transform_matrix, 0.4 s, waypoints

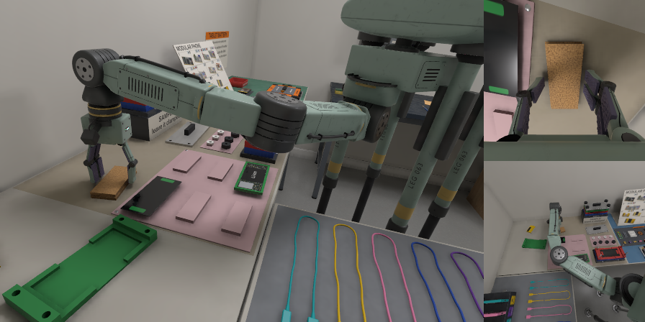R 842 -159 23, 0 0 -100, 86 -50 0, 70. Base. Camera 867 466 381, -45 -76 -46, -88 47 9
matrix: 0.502 0.865 0.000 0.842 0.865 -0.502 0.002 -0.159 0.002 -0.001 -1.000 0.023; gripper: 0.070
base: 0.000 0.000 0.000

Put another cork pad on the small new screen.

matrix: 0.502 0.865 0.000 0.842 0.865 -0.502 0.002 -0.159 0.002 0.000 -1.000 0.023; gripper: 0.052
